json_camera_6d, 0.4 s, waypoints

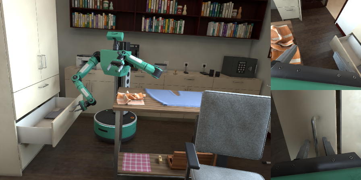R -661 208 1930, -92 38 -4, -35 -89 -30, 40. L -204 -186 1639, -40 77 -50, -88 -18 43, 109. Base. Camera 909, 6 -96 -26
{"right": {"position": [-0.661, 0.208, 1.930], "rotation": [0.149, 0.263, -0.953, -0.354, -0.886, -0.299], "gripper": 0.040}, "left": {"position": [-0.204, -0.186, 1.639], "rotation": [-0.240, -0.612, -0.753, -0.884, -0.183, 0.430], "gripper": 0.109}, "base": [0.000, 0.000, 0.000]}

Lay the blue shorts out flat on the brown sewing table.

{"right": {"position": [-0.642, 0.201, 1.932], "rotation": [0.124, 0.244, -0.962, -0.379, -0.884, -0.273], "gripper": 0.049}, "left": {"position": [-0.204, -0.186, 1.639], "rotation": [-0.241, -0.612, -0.753, -0.884, -0.182, 0.431], "gripper": 0.109}, "base": [0.000, 0.000, 0.000]}
